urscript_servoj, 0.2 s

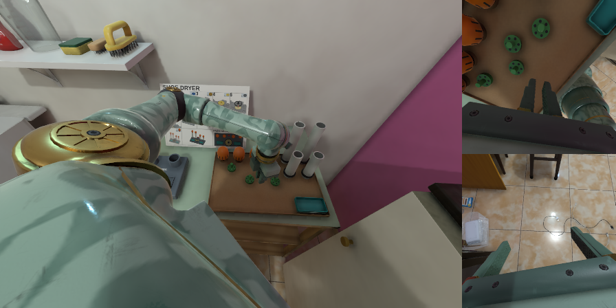R joints -21 -1 53 34 124 22 112, -203 -455 516, -41 -42 -81, -84 51 16, 110. L joints 68 53 -82 116 101 -102 71, 398 234 892, -1 0 -100, -40 -92 0, 14. Torso joints 355. Base. Head 50 49. Camera 110 60 1388, 43 50 -75, 76 -65 0
servoj([-0.3739, -0.0101, 0.9245, 0.5864, 2.1613, 0.3875, 1.9554]) # right
rq_move(0) # right
servoj([1.1885, 0.9279, -1.4288, 2.0254, 1.7648, -1.7866, 1.2421]) # left
rq_move(223) # left
set_torso([0.355])
set_base([0.000, 0.000, 0.0000])
set_head([0.8671, 0.8508])

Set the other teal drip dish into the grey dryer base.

servoj([-0.3742, -0.0102, 0.9246, 0.5862, 2.1605, 0.3866, 1.9565]) # right
servoj([1.2069, 0.7536, -1.4286, 1.8581, 1.7615, -1.8008, 1.1529]) # left
rq_move(220) # left
